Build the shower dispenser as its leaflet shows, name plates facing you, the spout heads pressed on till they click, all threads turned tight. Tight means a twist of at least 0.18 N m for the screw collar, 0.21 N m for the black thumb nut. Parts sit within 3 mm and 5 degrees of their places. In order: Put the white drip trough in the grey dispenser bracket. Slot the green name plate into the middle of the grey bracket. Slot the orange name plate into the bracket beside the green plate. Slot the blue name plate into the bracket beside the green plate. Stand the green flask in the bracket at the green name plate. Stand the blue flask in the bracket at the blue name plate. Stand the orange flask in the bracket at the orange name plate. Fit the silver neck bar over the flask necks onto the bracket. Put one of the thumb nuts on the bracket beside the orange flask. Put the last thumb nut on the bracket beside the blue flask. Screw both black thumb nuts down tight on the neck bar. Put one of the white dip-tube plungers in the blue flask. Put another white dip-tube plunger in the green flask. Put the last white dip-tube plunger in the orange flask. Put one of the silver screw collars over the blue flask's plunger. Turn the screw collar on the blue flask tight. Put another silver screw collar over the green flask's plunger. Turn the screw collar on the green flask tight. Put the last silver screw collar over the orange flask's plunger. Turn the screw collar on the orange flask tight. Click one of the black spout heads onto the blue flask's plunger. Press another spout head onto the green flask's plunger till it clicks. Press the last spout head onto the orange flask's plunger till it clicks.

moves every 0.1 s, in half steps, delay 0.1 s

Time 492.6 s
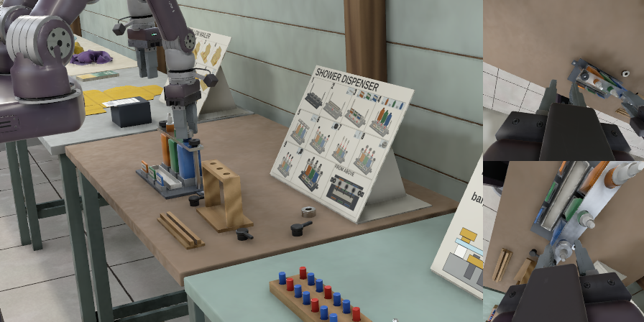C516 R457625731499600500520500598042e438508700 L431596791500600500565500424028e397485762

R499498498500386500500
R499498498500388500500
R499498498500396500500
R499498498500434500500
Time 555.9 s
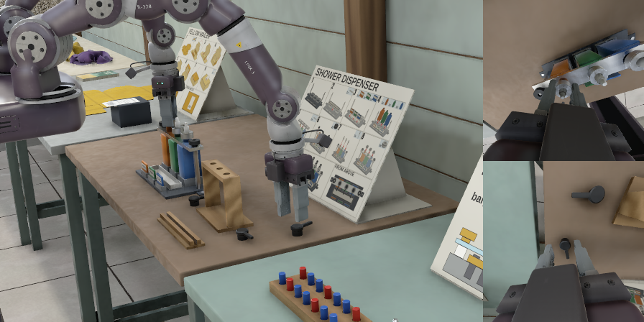C516 R517647636502600501437500578041e475533638 L445623761499600500472499404031e418502752

L497500503500606500500
L497500503502608501500
L497500503502608501500
L497500503500606500500
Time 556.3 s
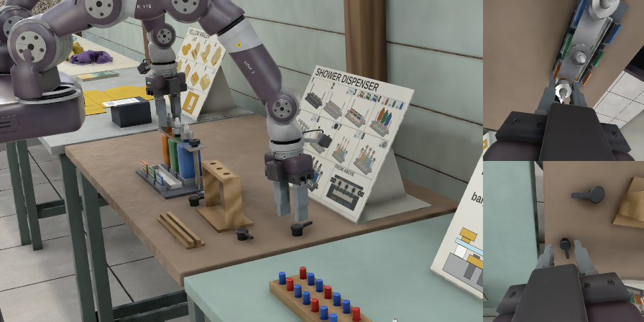C516 R517647636502600501437500578041e475533638 L445624761499600500408499461031e418503752

L497500503500606500500
L497500503500606500500
L497500503500606500500
L497500503500608500500
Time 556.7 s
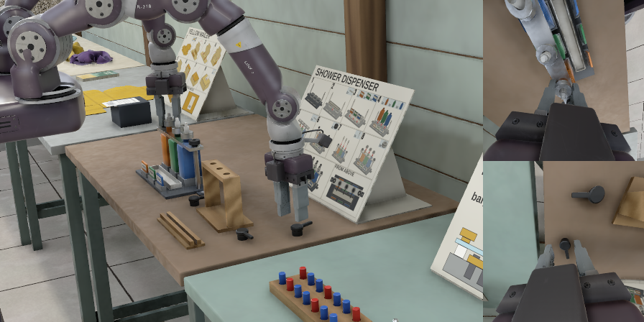C516 R517647636502600501437500578041e475533638 L445624761499600500407499537031e418503752

L497500503500606500500
L497500503500600500512
L497500503500562500500
L498500501500524500500
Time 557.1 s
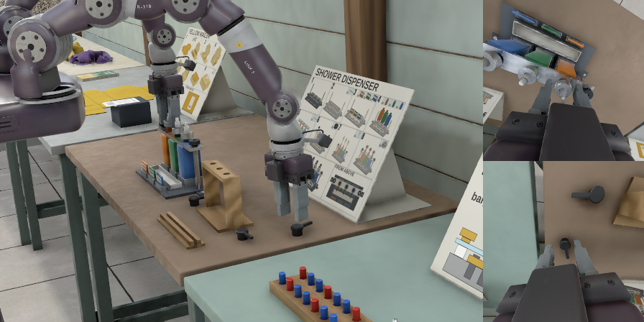C516 R517647636502600501437500578041e475533638 L445624762499600500449499586043e418503752

hold
L498498499500492500500
L496498501500452500500
L496498501500412500500
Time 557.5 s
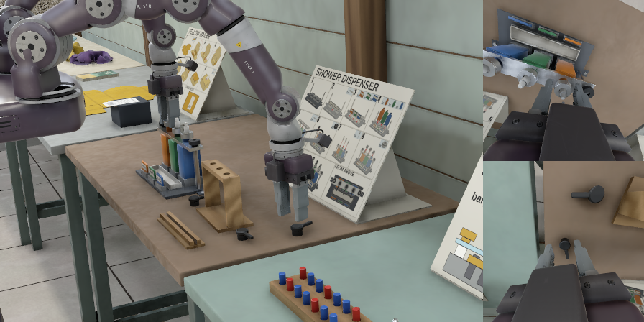C516 R517647636502600501437500578041e475533638 L445624761499600500439499579043e418503752

L498498501500392500500
L498498501501388498500
L498498501501386498500
L498498499500386500500
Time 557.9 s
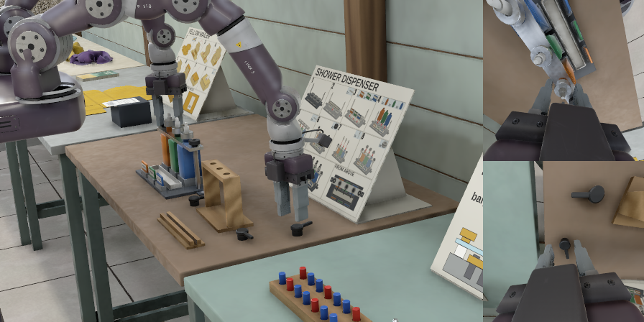C516 R517647636502600501437500578041e475533638 L445624762500600500400500510043e418503752

L498498499500386500500
L498498499500388500500
L498498501500390500500
L496500501500388500500
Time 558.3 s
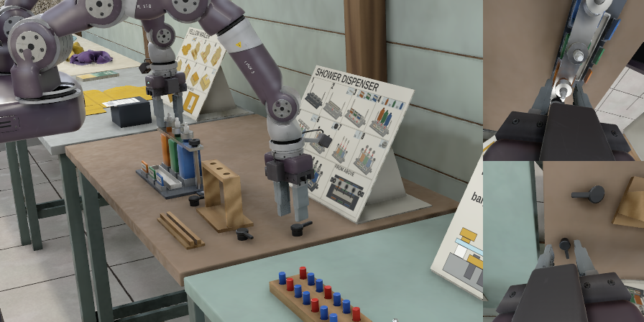C516 R517647636502600501437500578041e475533638 L445623761499600500420500440043e418503752

L496500501500388500500
L498498499500386500500
L498498499500388500500
L498498501500388500500
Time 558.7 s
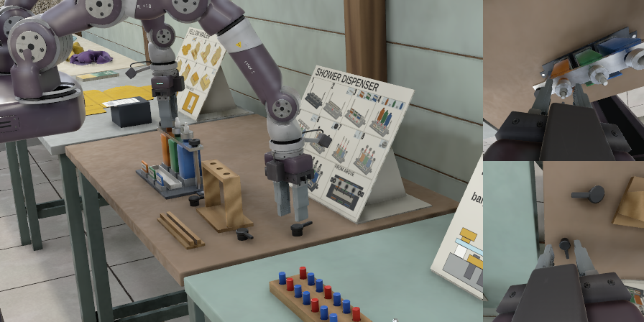C516 R517647636502600501437500578041e475533638 L445624761499600500501500400043e418503752

L498498501500388500500
L498500501500388500500
L498500499501388498500
L498498499501386498500
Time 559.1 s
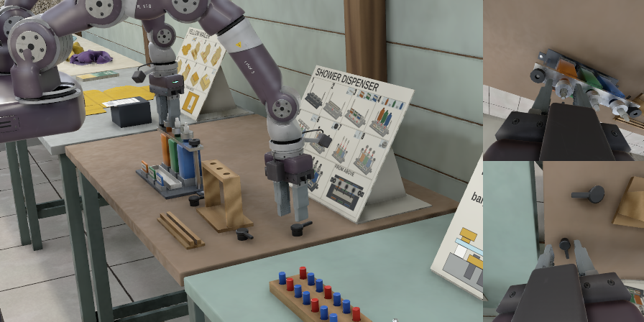C516 R517647636502600501437500578041e475533638 L445624761499600500574501433043e418503752

L498498501500386500500
L498498501498388499500
L498498501501388498500
L498498501501388498500
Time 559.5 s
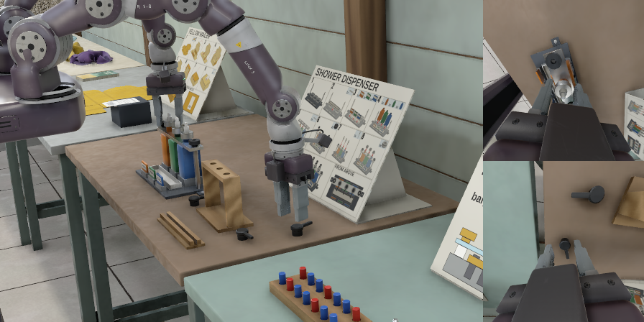C516 R517647636502600501437500578041e475533638 L445624761499600500600501500043e418503752

L498500499500388500500
L498500499500390500500
L498498501500388500500
L496498501500388500500
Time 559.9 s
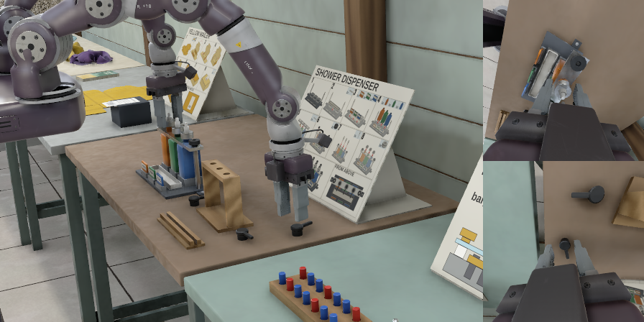C516 R517647636502600501437500578041e475533638 L445624761499600500559501581043e418503752

L496498501500386500500
L498498499501394498500
L500498500501434498500
L498500499500476500500
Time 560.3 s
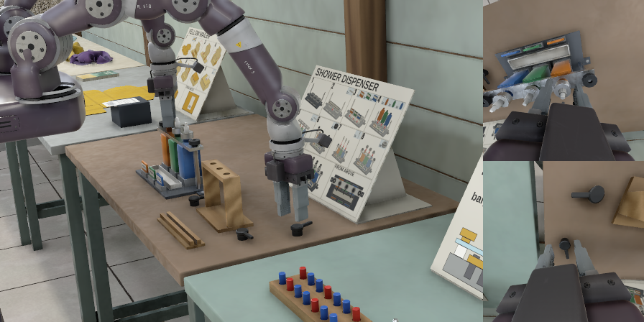C516 R517647636502600501437500578041e475533638 L445623761499600500493500600043e417503752

L498500501
L498498501500502500460
L498498501500502500460
L498498501500500500469
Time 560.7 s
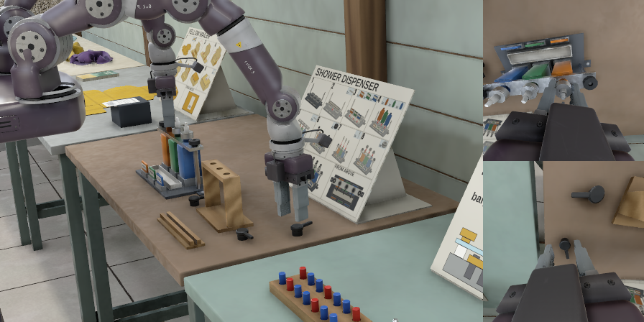C516 R517647636502600501437500578041e475533638 L445624761499600500492500600031e418503752

hold
hold
hold
L497498503501546498500
L497498503501594498500
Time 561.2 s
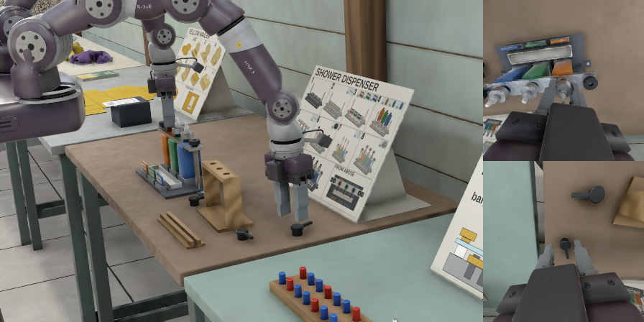C516 R517647636502600501437500578041e475533638 L445624761499600500504500600031e418503752

L497498503500612500500
L498498501500614500500
L498498501500614500500
L498498501500612500500
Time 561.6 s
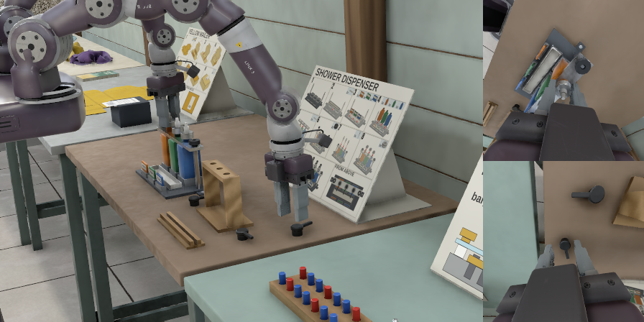C516 R517647636502600501437500578041e475533638 L445624761499600500577501564031e418503752

L498498501500612500500
L498498501500614500500
L498498501500614500500
L498498501500612500500
